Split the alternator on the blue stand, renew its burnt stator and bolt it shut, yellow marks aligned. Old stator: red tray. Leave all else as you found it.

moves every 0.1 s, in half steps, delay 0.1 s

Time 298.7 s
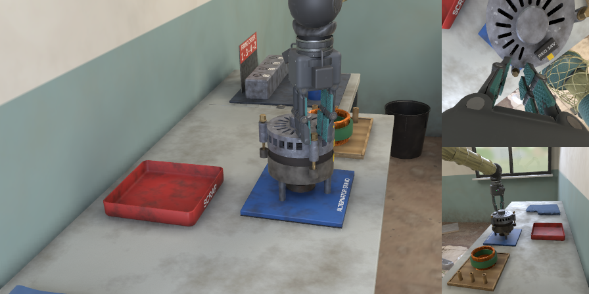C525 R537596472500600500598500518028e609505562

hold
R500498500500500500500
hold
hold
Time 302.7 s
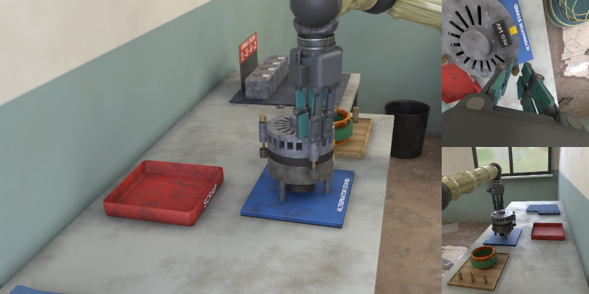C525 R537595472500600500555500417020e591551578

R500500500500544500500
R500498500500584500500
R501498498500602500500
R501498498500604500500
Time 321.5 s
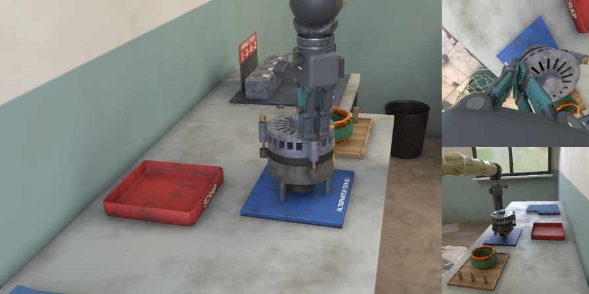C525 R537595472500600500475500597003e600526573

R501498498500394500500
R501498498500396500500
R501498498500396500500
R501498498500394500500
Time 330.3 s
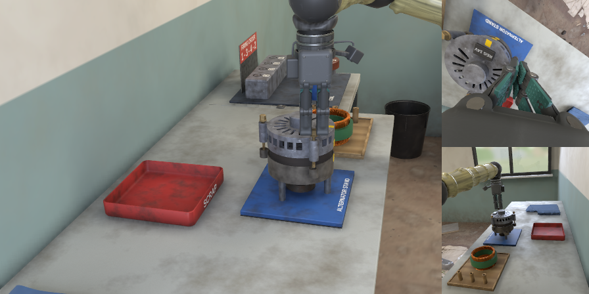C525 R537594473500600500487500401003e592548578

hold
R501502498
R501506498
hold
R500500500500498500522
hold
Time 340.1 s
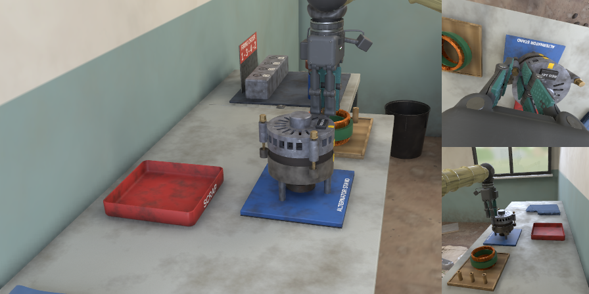C525 R548596504500600500447500415020e612546604

R501500498500604500500
R500500500500606500500
R500498500499606502500e508480497
R500498500499604502500
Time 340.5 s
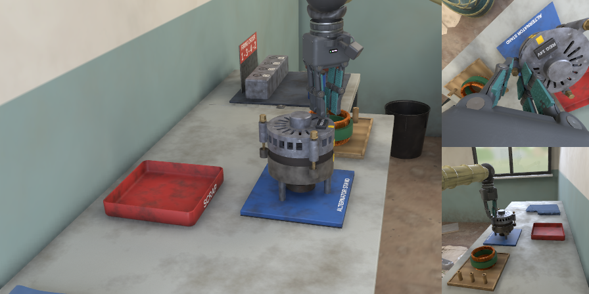C525 R547595504500600500402500479020e614540603

R500500500500604500500
R501500498500606500500
R501498498500606500500e507478495
R501498498500604500500
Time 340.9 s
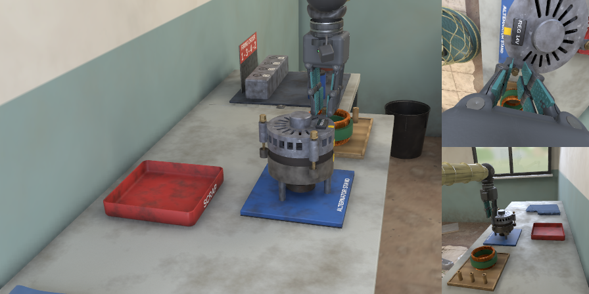C525 R547596504500600500416500555020e616535602

R500500500500604500500
R500500500500606500500
R501498498499606502500e511474492
R501498498500606500500
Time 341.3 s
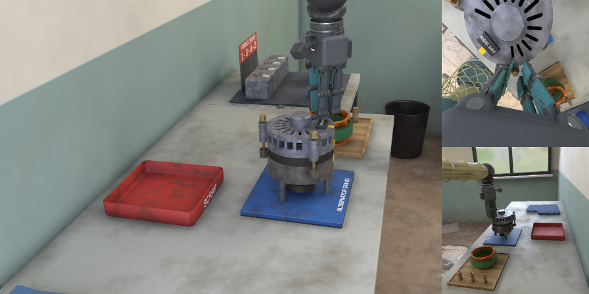C525 R547595504500600500480500598020e618529601

R500500500500606500500
R500500500500604500500
R501498498500604500500e511470488
R500498500500604500500
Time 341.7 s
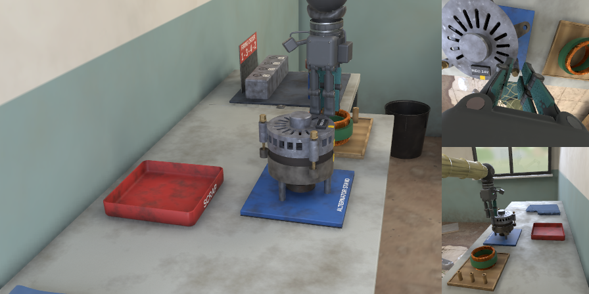C525 R547596504500600500548500587020e620523598

R500500500500606500500
R501498498502594501500
R501498498502572501500e509476487
R500500500500544500500
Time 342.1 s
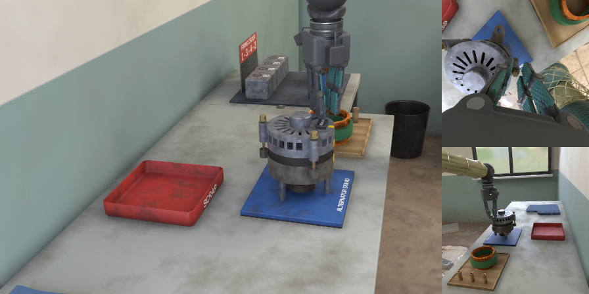C525 R547595504500600500598500520020e623515594

R499500502500518500500
R500500500500504500500
hold
R501500498500500500480
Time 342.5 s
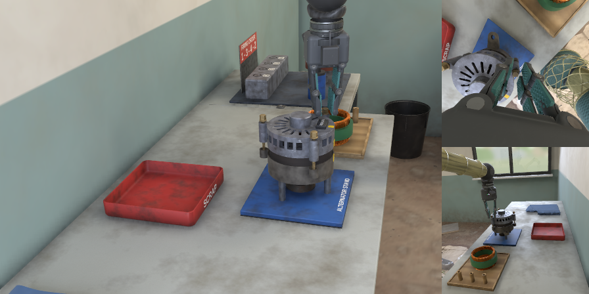C525 R547595504500600500600500500020e624514593

hold
hold
hold
R500498500500490500500
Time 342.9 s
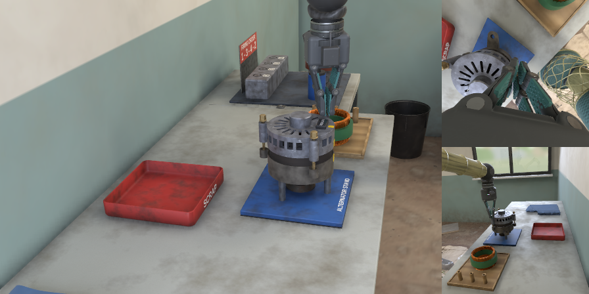C525 R548596504500600500600500500004e624514593

R500498500500450500500
R500498500500412500500
R500498500500398500500
R500498500500396500500
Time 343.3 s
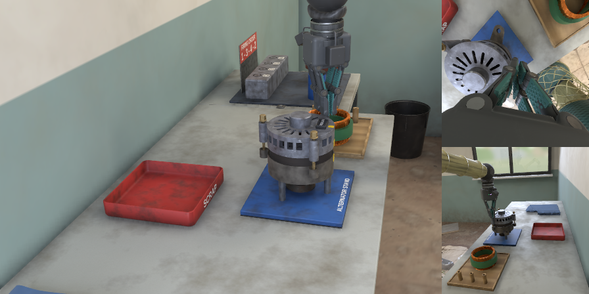C525 R548596504500600500594500535003e622517595

R500498500500396500500e485540519
R500498500500394500500
R500498500500394500500
R498498499500394500500
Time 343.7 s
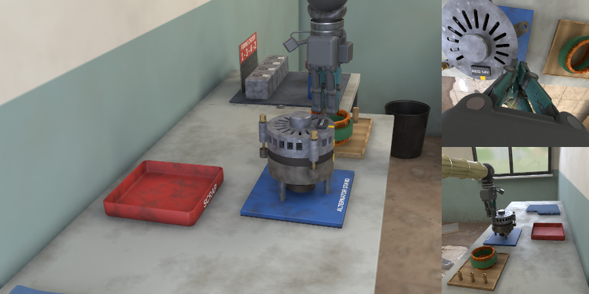C525 R548596504500600500541500591003e619525599

R498498499500396500500
R500498500500394500500e490534511
R500498500500394500500
R500498500500394500500
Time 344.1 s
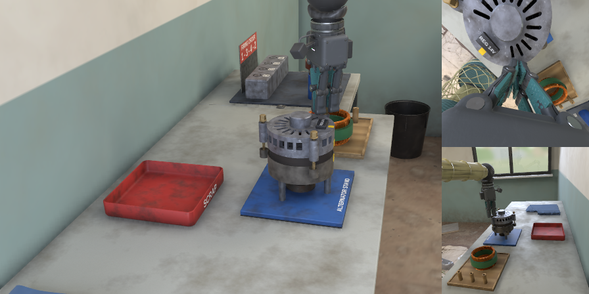C525 R548596504500600500464500593003e617531601

R498498499500396500500
R498498499500396500500
R498498499500396500500e488528505
R498498499500394500500
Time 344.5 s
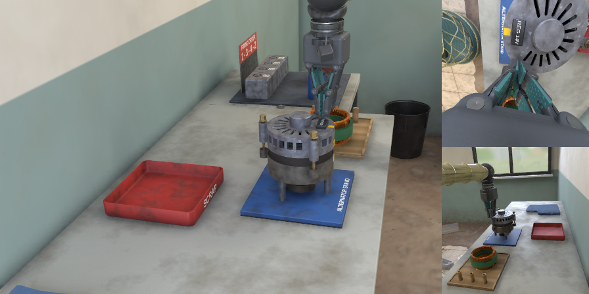C525 R548596504500600500412500548003e615537603

R498498499500394500500
R498498499500396500500
R498498499500394500500
R498498499500394500500e491526504
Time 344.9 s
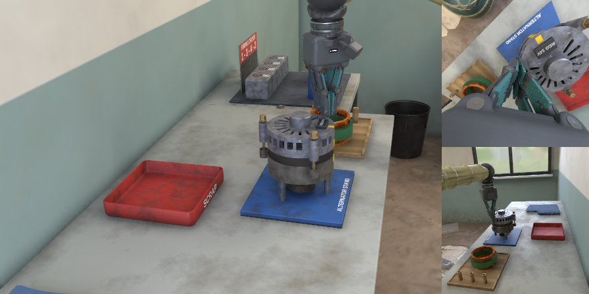C525 R548596504500600500408500462003e613542604

R498498499500394500500
R498498499500394500500
R498498499499396502500
R498498499499396502500e494524503
